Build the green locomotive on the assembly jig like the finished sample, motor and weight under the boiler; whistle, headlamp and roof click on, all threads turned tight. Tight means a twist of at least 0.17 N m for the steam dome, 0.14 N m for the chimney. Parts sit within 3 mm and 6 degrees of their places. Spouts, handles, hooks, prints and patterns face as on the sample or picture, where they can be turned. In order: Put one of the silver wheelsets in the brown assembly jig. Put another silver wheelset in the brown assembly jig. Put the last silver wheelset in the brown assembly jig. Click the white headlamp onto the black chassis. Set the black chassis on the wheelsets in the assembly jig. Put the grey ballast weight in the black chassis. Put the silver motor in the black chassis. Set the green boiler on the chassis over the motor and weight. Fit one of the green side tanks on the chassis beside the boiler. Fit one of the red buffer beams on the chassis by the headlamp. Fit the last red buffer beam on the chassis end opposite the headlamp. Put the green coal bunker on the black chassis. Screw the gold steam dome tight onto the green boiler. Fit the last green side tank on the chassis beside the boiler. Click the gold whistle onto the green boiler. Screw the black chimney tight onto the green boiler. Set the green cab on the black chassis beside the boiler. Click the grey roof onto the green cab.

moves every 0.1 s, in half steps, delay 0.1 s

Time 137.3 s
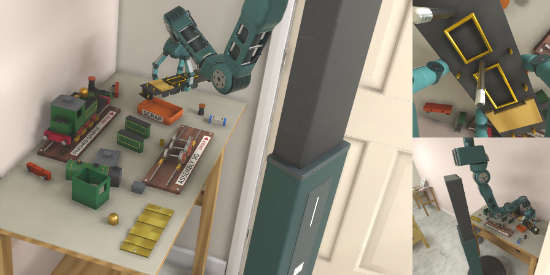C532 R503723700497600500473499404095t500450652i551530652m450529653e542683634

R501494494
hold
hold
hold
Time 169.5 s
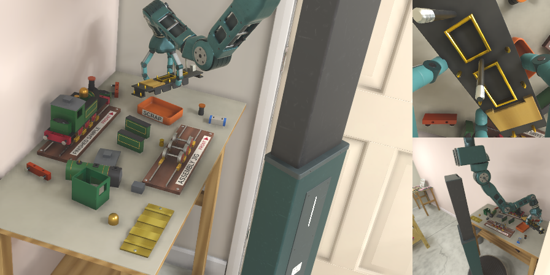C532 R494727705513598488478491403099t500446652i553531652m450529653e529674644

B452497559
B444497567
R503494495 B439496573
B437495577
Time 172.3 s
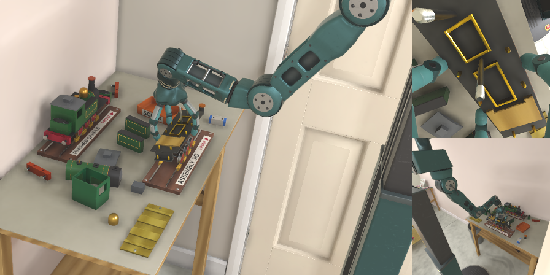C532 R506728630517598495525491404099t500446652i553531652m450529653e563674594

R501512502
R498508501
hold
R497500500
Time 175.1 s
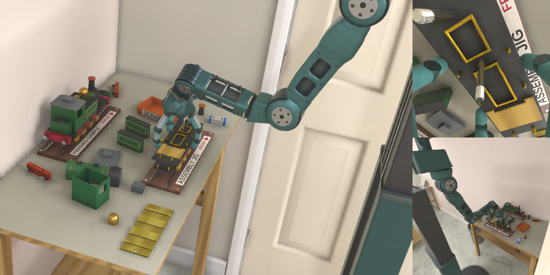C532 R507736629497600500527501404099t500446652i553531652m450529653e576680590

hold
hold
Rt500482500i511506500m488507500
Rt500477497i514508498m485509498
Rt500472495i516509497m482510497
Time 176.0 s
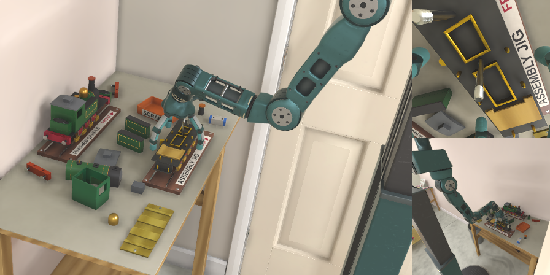C532 R507737629497600500527501404133t500428651i567539651m435538652e576680590

Ri497498501
Rt500502500
Rt500501500
hold
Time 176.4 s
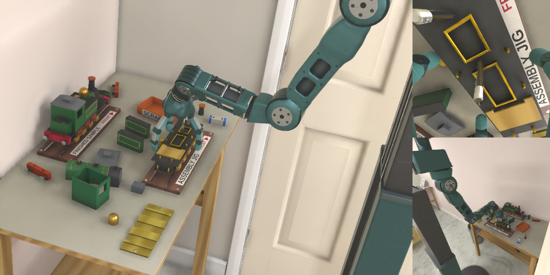C532 R507737629497600500527501404123t500435652i564537653m438536652e576680590

hold
R500484500t500498500i498499500m503498500
R499468498500502500500t500504500i493496500m508495500
R493454488502504499500t500508500i490494500m511493501
R483448473501506494500t500508500i490494500m512493501
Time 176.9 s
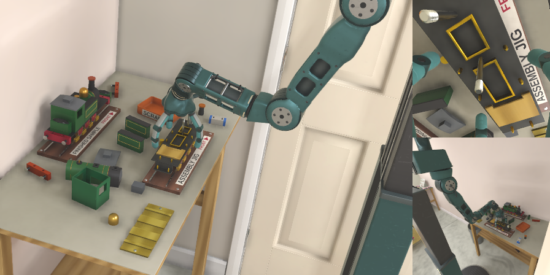C532 R507733629497600500526501403115t500436653i559534653m443533652e575680590

R472448450502508493500t500505500i490494500m511494500
R463456430504506492500t500503500i490494500m510494500
R456472409506502492500t500504500i490494500m510494500
R456488399508496494500t500506500i490494500m510494500
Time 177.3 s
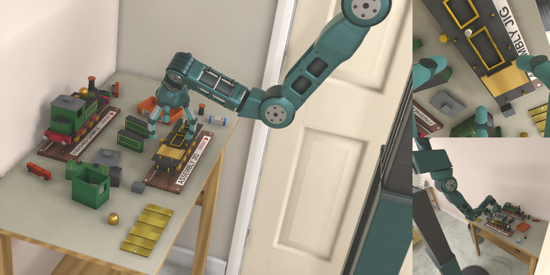C532 R501723618501600503522502402090t500444653i547527653m456525653e567677586

R459508397506494498500t500508500i490494500m510494500
R464522400506492501500t500510500i490494500m511494500
R472536412501492502500t500512500i489494500m511494500
R480546426497492503500t500512500i489494500m509495500
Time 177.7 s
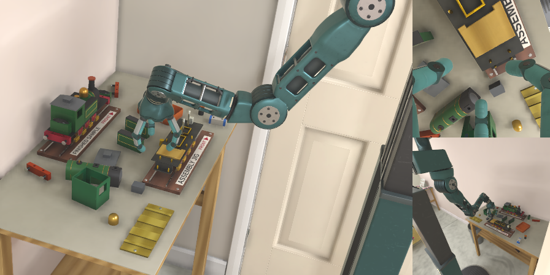C532 R493725597503600508526507404065t500454653i535520653m469518653e561674577

R487550441493496504500t500512500i490494500m505497500
R492550452491498502500t500512500i495497500m503498500
R495544465491500502500t500504499i495497498m506497498
R497538474493502504500t500513495i482490492m518490492
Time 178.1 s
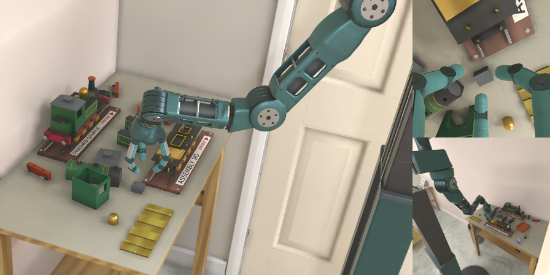C532 R490735585501600504529503404041t500469653i525514653m476514653e560673574

R499530483494502502500t500501500i499499500m501499500
R500522490496502501500t500509498i492495497m508496497
Rt500497503i508505504m491505504
R500504500
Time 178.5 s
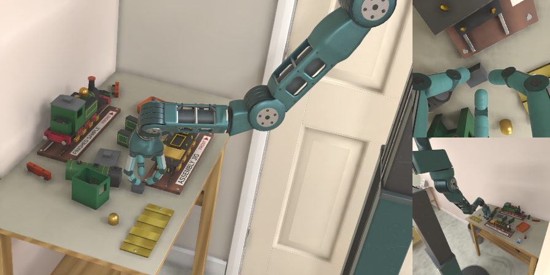C532 R490741582500600500527500404023t500477650i516509649m485509650e559673574

Rt500496502
hold
Ri510506500m498501500
Ri517510502
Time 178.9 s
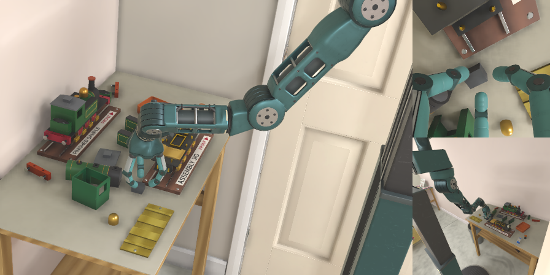C532 R490741582500600500527500404037t500473653i523513653m477513653e559673574

Ri521512503
Ri521512501
Ri522513499
Ri521512497
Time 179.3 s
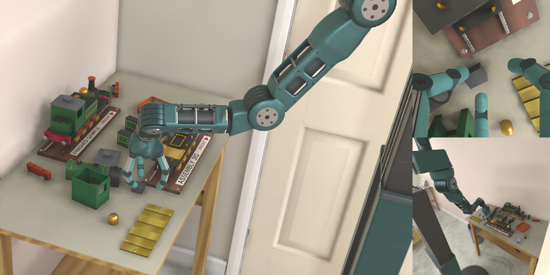C532 R490741582500600500527500404056t500473653i547527655m476514652e559673574

hold
hold
hold
hold
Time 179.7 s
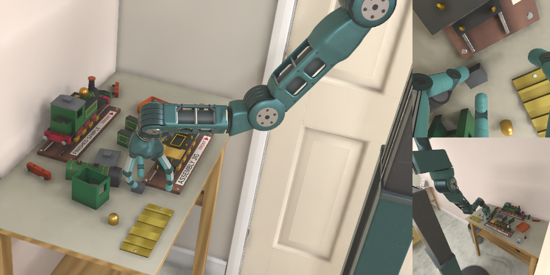C532 R490741582500600500527500404069t500473653i564537653m476514652e559673574

R500512500
R500524500
R500524500
R500516500
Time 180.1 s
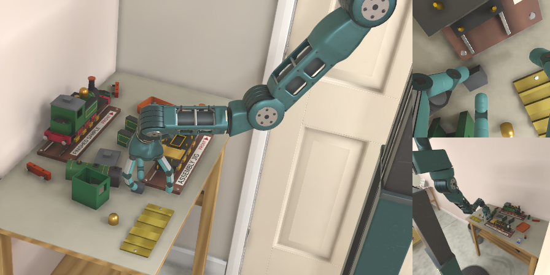C532 R490744582500600500527500404069t500473653i564537652m476514652e558672574

R500508500
hold
hold
Rt500507500i502501500m508495500
hold
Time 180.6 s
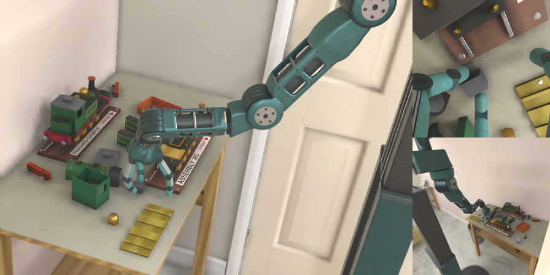C532 R490746582500600500527500404069t500473653i565537652m477514652e558672574

hold
Rt500504499m505497499
Rt500506498m507496498
Rt500508497m509495497
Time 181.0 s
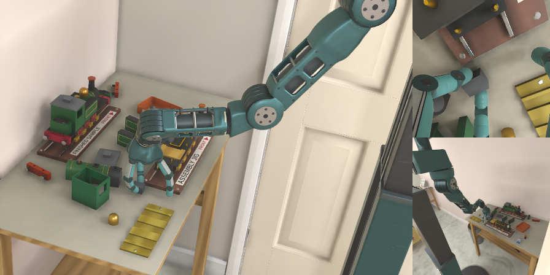C532 R490746582500600500527500404063t500478653i566538652m482510653e558672574

Rt500510497m511494496
Rt500511496m513493495
Rt500512495m514492493
hold
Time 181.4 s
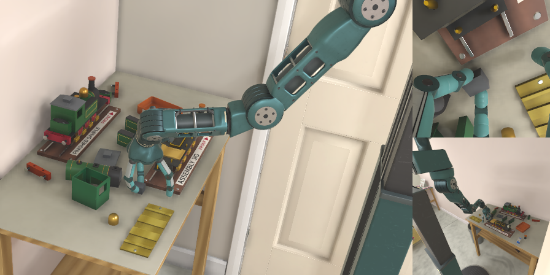C532 R490746582500600500527500404062t500479653i566538652m483510654e558672574

hold
R498492501500504503500
R498482504498508504500
R495474509498520510500
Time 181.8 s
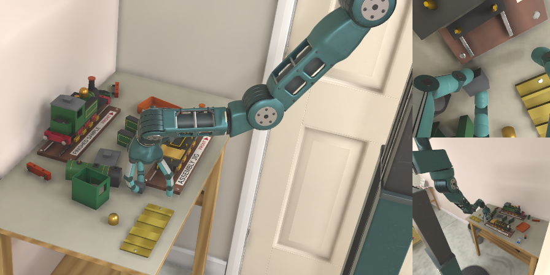C532 R490744582499600499525500403061t500480653i566538652m483510654e559672574

R491470515496534514500
R489464522492548519500
R487460529491558523500
R488460536489564527500
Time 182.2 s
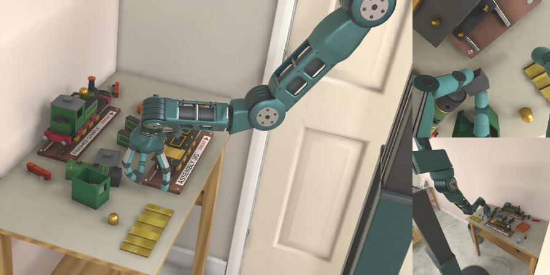C532 R487737586485599497494496400061t500480653i566538652m483510654e560673576

R491462539489570530500
R496466542486572530500
R500470544486572530500
R506474545484572528500
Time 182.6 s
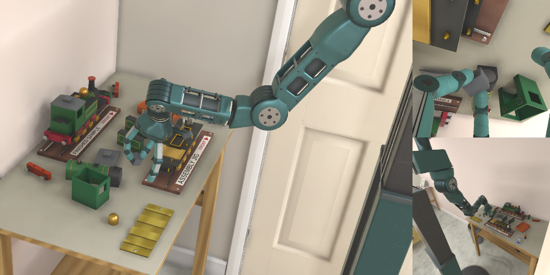C532 R486730595463593502448481416061t500480653i566538652m483510654e564675580

R508476545484572528500
R511478548484574528500
R514480548484574528500
R514482548484572528500
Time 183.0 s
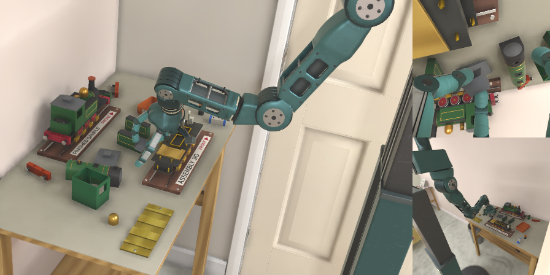C532 R487725605449585515420460456061t500480653i566538652m483510654e568678583

R517484549483572527500
R519484549483574527500
R521484548483574527500
R521486548482572525500
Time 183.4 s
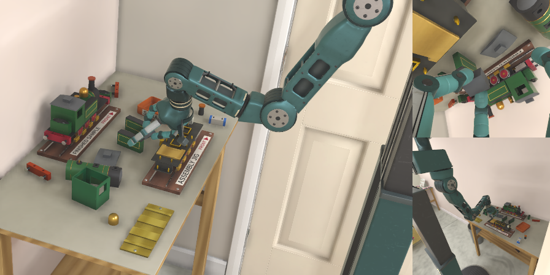C532 R491722615446577534419441505061t500480653i566538652m483510654e572679586

R521484548480572527500
R523484546479574525500
R526486544479574522500
R524488542478574521500
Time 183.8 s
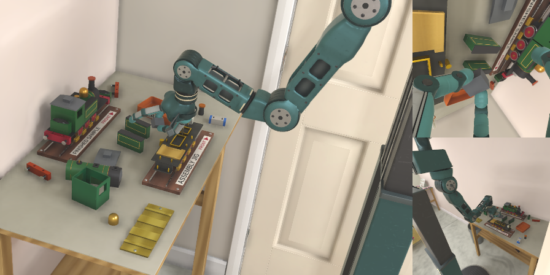C532 R496719625455574549445433551061t500480653i566538652m483510654e574680589

R524488542477574522500
R523488541477574522500
R525490537475572520500
R524492535474572519500
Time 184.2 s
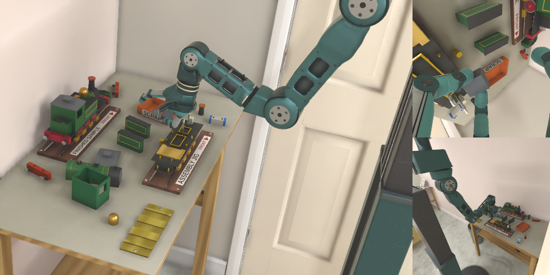C532 R501717633471578556490440579061t500480653i566538652m483510654e575680592

R525494534471572519500
R525496531471572519500
R526498528470572517500
R523500525467572517500
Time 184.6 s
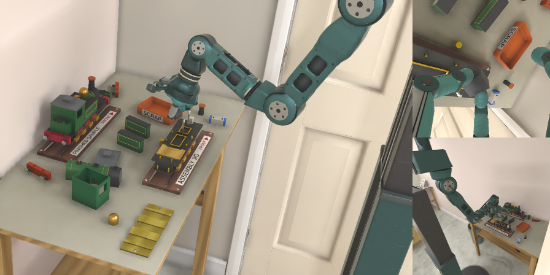C532 R507716640489587549540459582061t500480653i566538652m483510654e576679596

R523502522465570514500
R524504517463568512500
R521508513463566512500
R522510511463562512500
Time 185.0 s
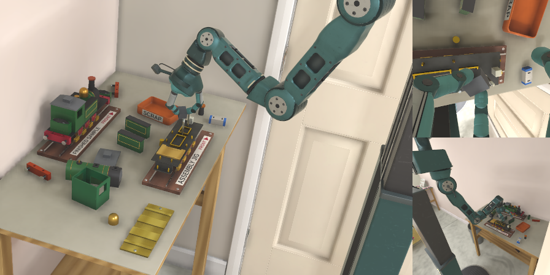C532 R512718643499596528579484559061t500480653i566538652m483510654e577679600

R519510508466554510500
R515512506469546507500
R512514505473540504500
R507524502483526504500
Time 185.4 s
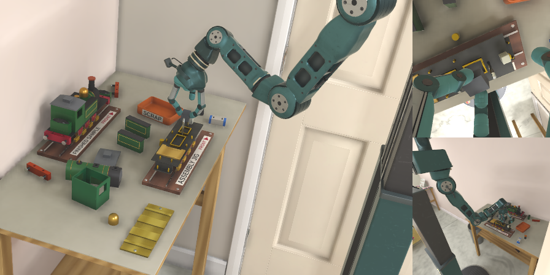C532 R515720644499600505595499530061t500480653i566538652m483510654e580679603

R503534500
R502534499498502501500
R502524499500500500500
R502514499
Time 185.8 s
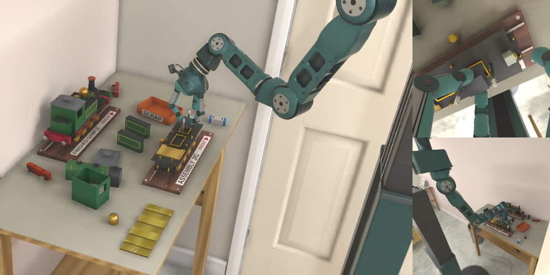C532 R516727644499600501597501525061t500480653i566538652m483510654e581679603

hold
hold
hold
R500500500
R498504501500498497500
